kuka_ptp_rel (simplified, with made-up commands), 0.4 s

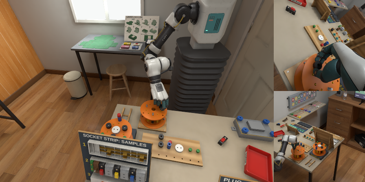R joints 2 36 119 43 -77 -4, 437 -314 114, 0 0 -100, 93 38 0, 19, tips 15 31 124, 24 64 125, 6 65 125, -10 40 58, -21 41 53. Torso joints 387. Base. Camera 978 -399 685, -76 -6 -65, -5 100 -4

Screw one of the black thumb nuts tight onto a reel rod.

PTP_REL {A1 3.78, A2 -23.05, A3 -1.10, A4 -42.37, A5 -11.45, A6 25.32}
GRIP(4.0)
SET_ring({ring_x -0.4, ring_y 0.8, ring_z -1.0})
SET_little({little_x -0.3, little_y 1.0, little_z -1.8})
